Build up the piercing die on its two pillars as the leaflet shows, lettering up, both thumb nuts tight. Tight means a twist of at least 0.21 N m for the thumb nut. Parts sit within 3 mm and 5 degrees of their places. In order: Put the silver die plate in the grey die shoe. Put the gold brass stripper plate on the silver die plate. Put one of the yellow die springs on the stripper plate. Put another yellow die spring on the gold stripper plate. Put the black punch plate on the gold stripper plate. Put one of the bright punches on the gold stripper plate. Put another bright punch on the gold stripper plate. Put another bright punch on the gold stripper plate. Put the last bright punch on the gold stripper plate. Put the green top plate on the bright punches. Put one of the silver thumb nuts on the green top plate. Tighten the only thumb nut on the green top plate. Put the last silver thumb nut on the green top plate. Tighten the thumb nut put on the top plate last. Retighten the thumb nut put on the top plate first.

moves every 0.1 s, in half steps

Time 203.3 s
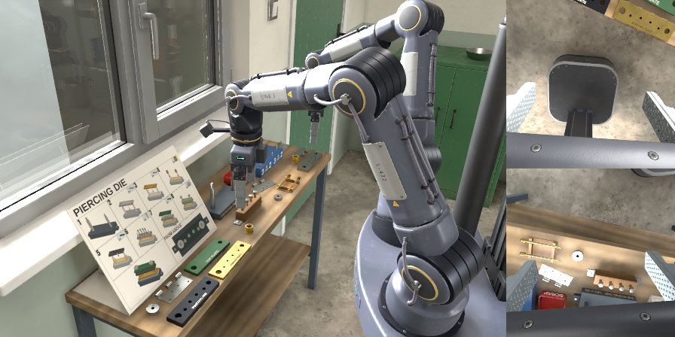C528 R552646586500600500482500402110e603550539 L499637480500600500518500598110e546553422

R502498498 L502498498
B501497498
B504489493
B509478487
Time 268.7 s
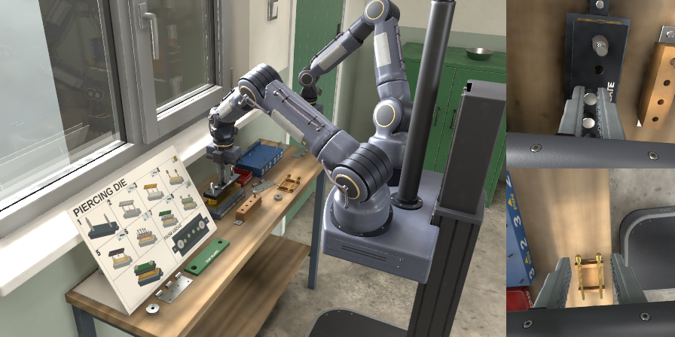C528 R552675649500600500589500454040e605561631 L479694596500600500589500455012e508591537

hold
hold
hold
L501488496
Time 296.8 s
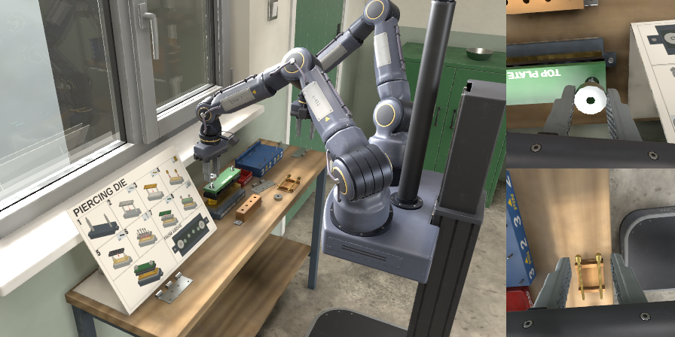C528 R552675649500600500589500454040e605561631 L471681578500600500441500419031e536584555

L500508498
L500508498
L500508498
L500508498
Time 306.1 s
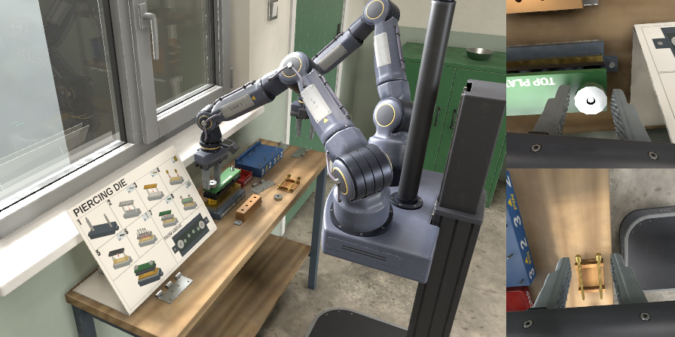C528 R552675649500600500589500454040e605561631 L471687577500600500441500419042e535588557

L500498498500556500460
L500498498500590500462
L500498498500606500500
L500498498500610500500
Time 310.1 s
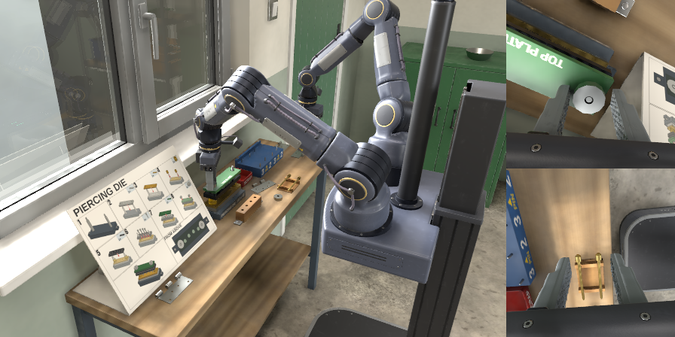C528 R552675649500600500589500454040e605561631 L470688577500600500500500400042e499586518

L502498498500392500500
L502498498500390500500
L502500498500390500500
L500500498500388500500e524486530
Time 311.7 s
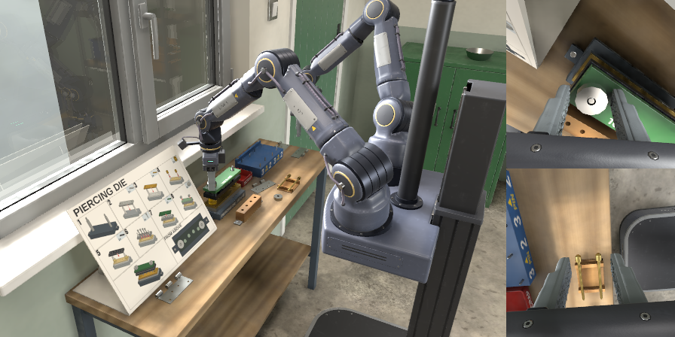C528 R552675649500600500589500454040e605561631 L470688577500600500484500599042e519580540

L502498498500388500500
L500498498500392500500
L500498498500392500500
L500500498500390500500
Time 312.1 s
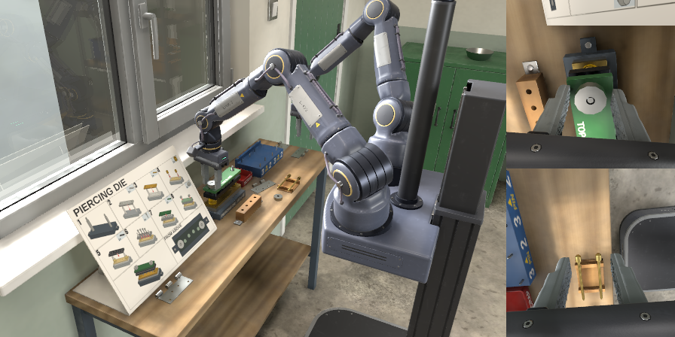C528 R552675649500600500589500454040e605561631 L471688577500600500416500554042e525581546

L500500498500390502500e528516533
L500498498500390502500
L501498496502390500500
L501498496502388500500
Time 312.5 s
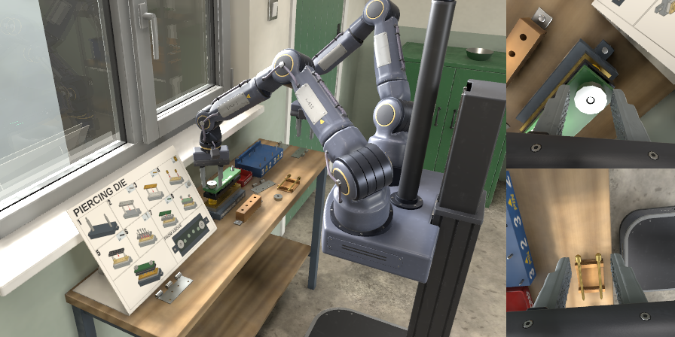C528 R552675649500600500589500454040e605561631 L470688577500600500403500474042e530584552

L500498498500390500500
L502500498500396500500
L500500498500436500500
hold
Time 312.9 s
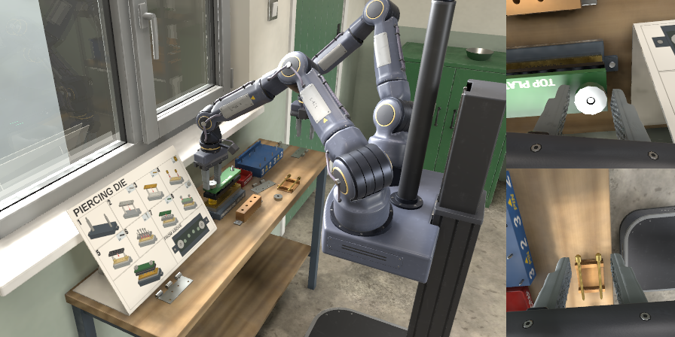C528 R552675649500600500589500454040e605561631 L471688577500600500442500419042e534587557

hold
hold
L500498498500508500460
L502498498500520500460
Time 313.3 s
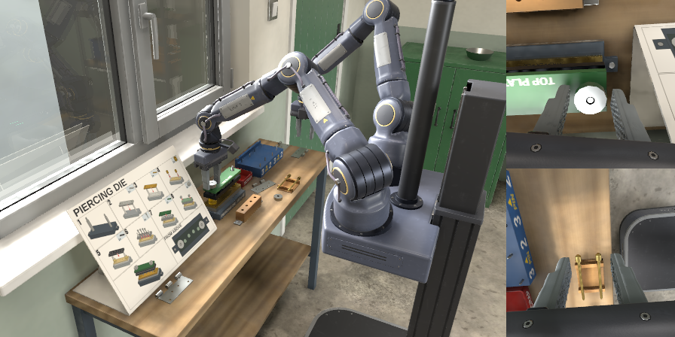C528 R552675649500600500589500454040e605561631 L470688577500600500441500419042e534587557

L501498496500554500460e493496492
L501498496500590500500
L501498496500608500469
L501498496500612500500
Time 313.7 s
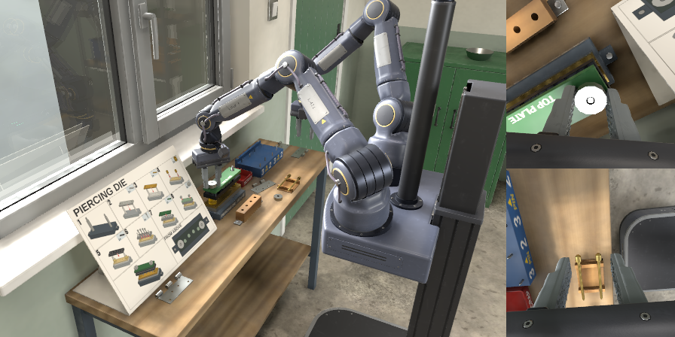C528 R552675649500600500589500454040e605561631 L470688577500600500411500455031e531585553

L500498498500610500500
L500498498500610500500
L500498498500612500500
L501498496500610498500
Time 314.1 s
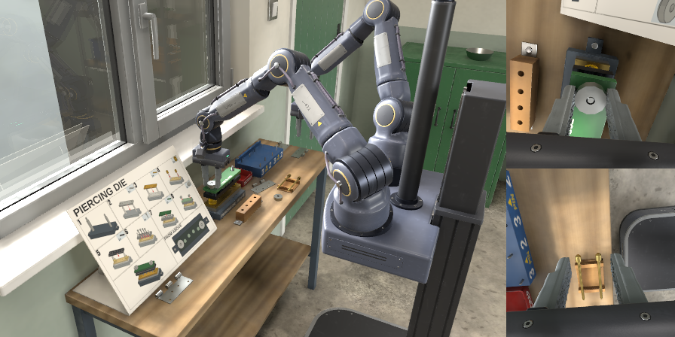C528 R552675649500600500589500454040e605561631 L470688577499600499411500546031e526582547

L501498496500608498500
L501498496500608500500
L501498496500612500500
L501498496500610500500
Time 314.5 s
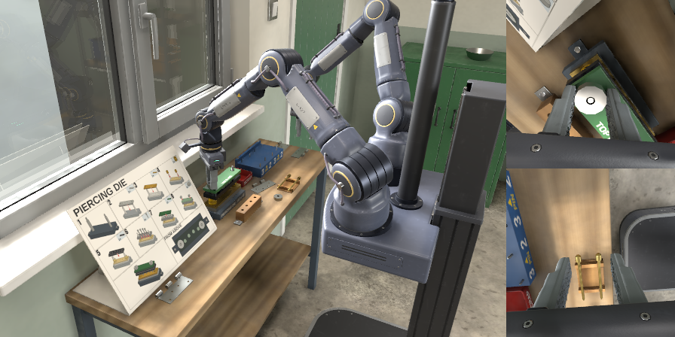C528 R552675649500600500589500454040e605561631 L470688577499600500473500596031e520580541

L501500496500612498500
L501500496500612498500
L501498496500610500500
L501498496500610500500e480504479
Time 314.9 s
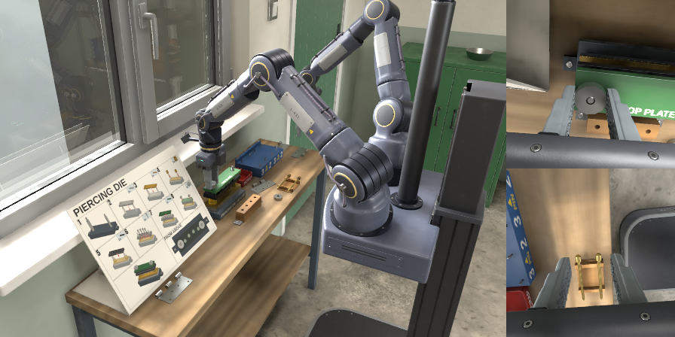C528 R552675649500600500589500454040e605561631 L470688577500600500553500585031e514579534

L501498496500610500500
L501498496500610500500
L501498496500612500500
L501500496500610500500
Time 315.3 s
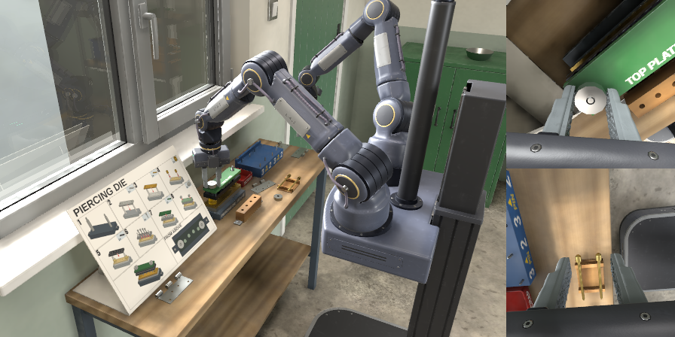C528 R552675649500600500589500454040e605561631 L470688577500600500598500518031e510580529

L501500496500608500500
L501500496500612500500
L501500496500610500500
L501500496500608500500
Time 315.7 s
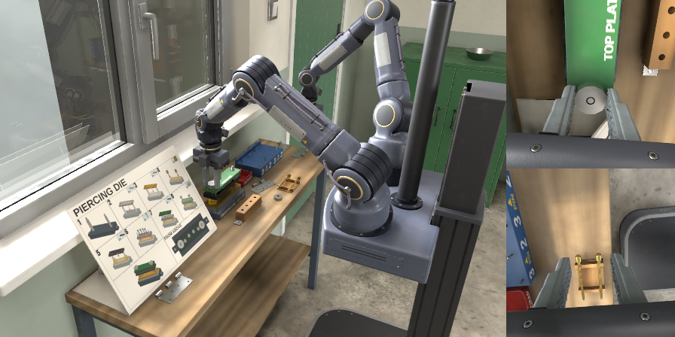C528 R552675649500600500589500454040e605561631 L470688577500600500580500440031e504583523

L501500496500608500500
L501498496500610500500
L501498496500610500500
L501498496500610500500
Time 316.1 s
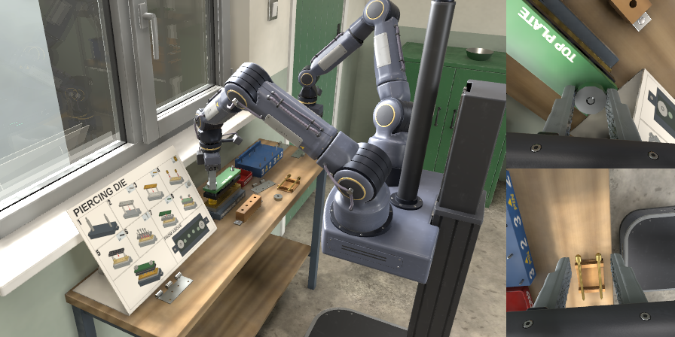C528 R552675649500600500589500454040e605561631 L470688577500600500509500400031e500586518

L501500496500608500500
L501498496500604500500
L501498496500564500500
hold
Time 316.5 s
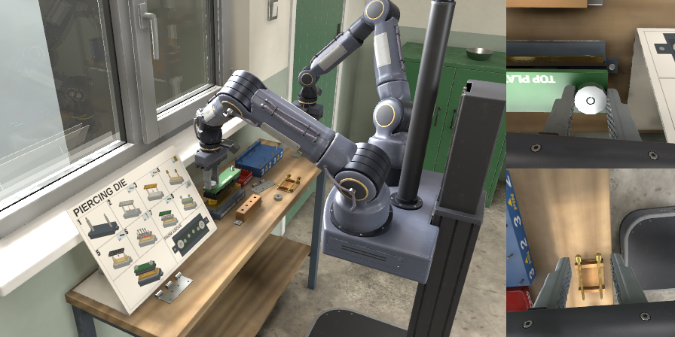C528 R552675649500600500589500454040e605561631 L470688577500600500445500417031e497589515

hold
L501498496500500500500
hold
hold
L501498496500492500511
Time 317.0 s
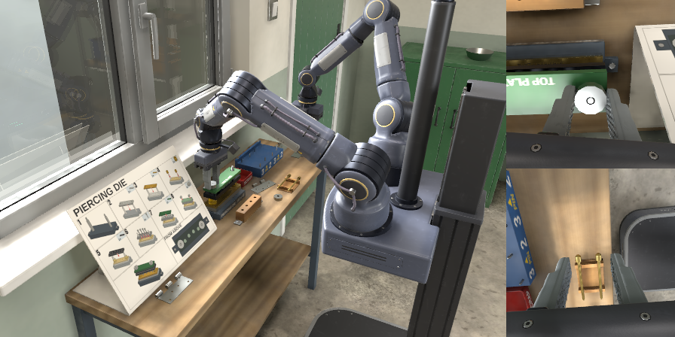C528 R552675649500600500589500454040e605561631 L470688577500600500443500418031e497589515

L501498496500478500500
L501498496500446500500
L501498496500414500500
L504500501500398500500
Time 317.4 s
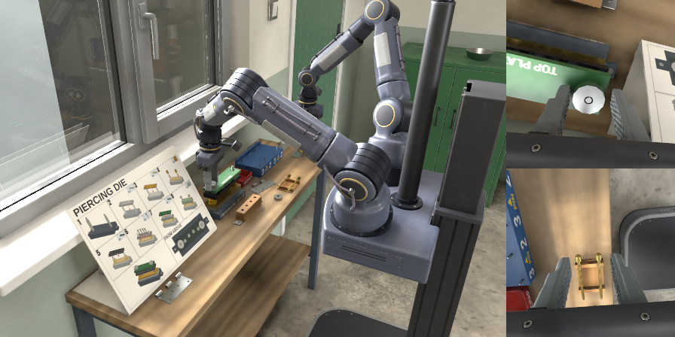C528 R552675649500600500589500454040e605561631 L470688577500600500477500403042e498587516

L504500501500396500500
L502498498500396500500
L500498498500394500500
L500498498500396500500
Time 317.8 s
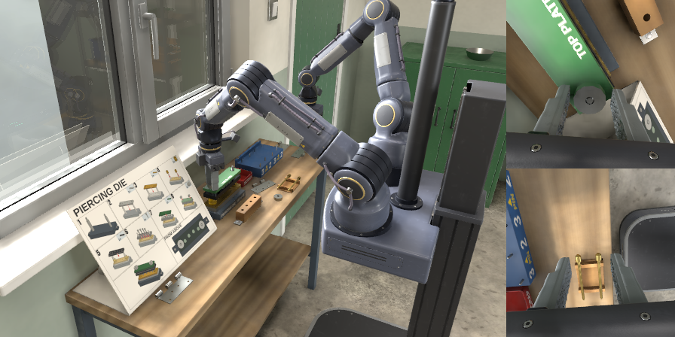C528 R552675649500600500589500454040e605561631 L471688577500600500552500415042e502584521

L500498498500396500500
L502498498500398500500
L502498498500396500500
L500498498500396500500
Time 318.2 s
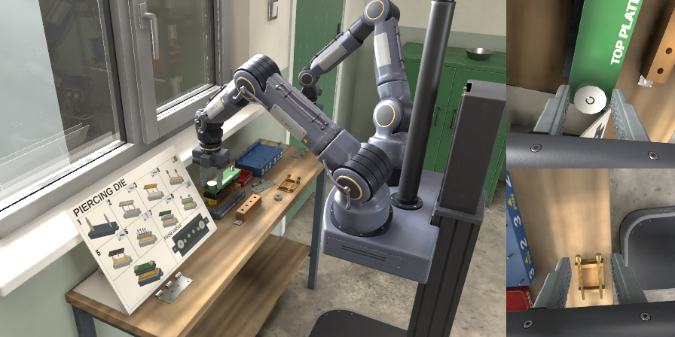C528 R552675649500600500589500454040e605561631 L471688577500600500597500476042e506582526

L500500498500398500500
L502500498500398500500
L502498498500396500500e526494532
L501498496500396500500
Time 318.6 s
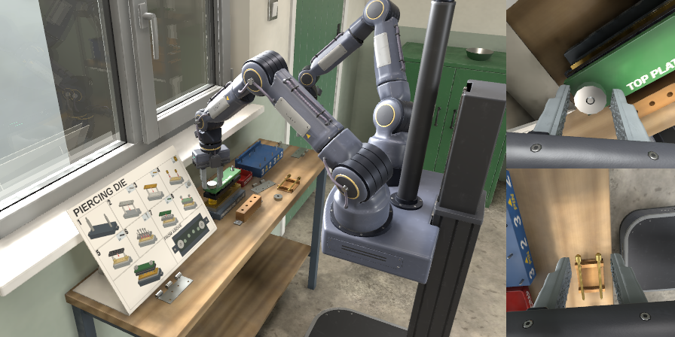C528 R552675649500600500589500454040e605561631 L471688577500600500586500550042e511580531

L500498498500396500500
L500498498500400500500
L500498498500396500500
L500500498500398500500
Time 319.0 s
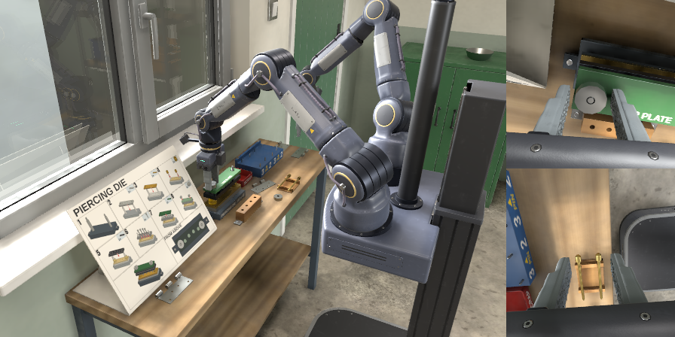C528 R552675649500600500589500454040e605561631 L470688577500600500526500596042e516580537

L502500498500396500500
L500498498500396500500
L501498496500400500500
L500498498500398502500
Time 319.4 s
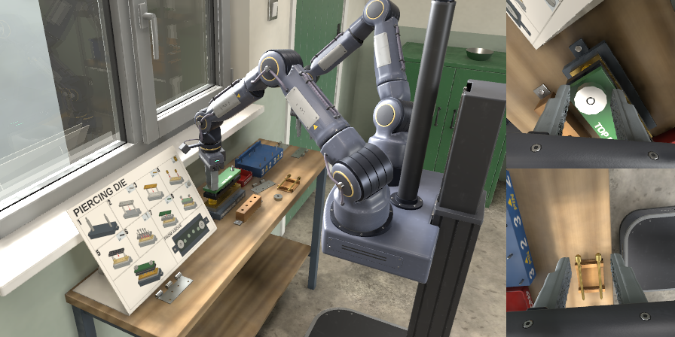C528 R552675649500600500589500454040e605561631 L470688577500600500451500587042e521580543

L500498498500406502500
L502500498502442500500
L501500496502476500500
L499498496500496500500
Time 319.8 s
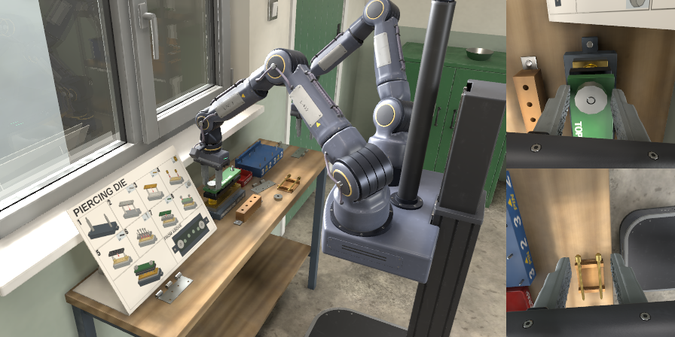C528 R552675649500600500589500454040e605561631 L471688577500600500417500556042e525581546

hold
hold
L503498497500508500460
L503498497500520500460
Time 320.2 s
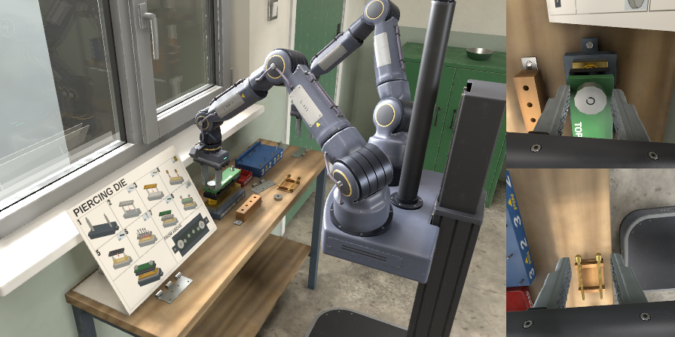C528 R552675649500600500589500454040e605561631 L471688577500600500418500558042e524581546

L500498498500552500460
L500500498500586500500
L500500498500600500500
L501500496500602500490
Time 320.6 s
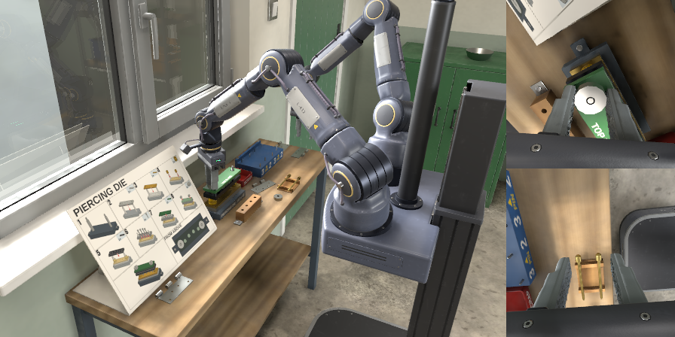C528 R552675649500600500589500454040e605561631 L470688577500600500460500592029e521580542

L501500496500604500490
L501498496500602500490
L501498496500602500490e480502479
L501500496500602500500
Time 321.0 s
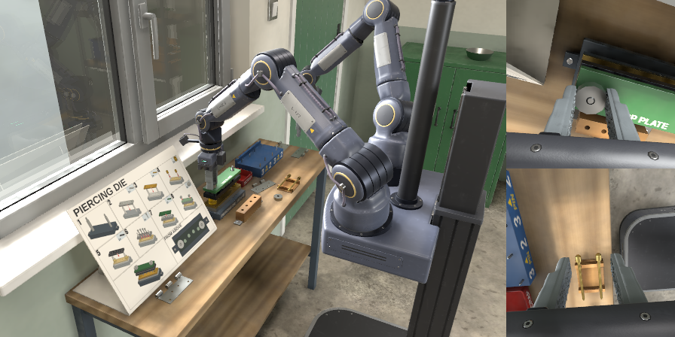C528 R552676649500600500589500454040e605561631 L470688577500600500537500593029e516579536

L501500496500602500500
L501500496500604500500
L503500497500602500500
L503500497500604500500
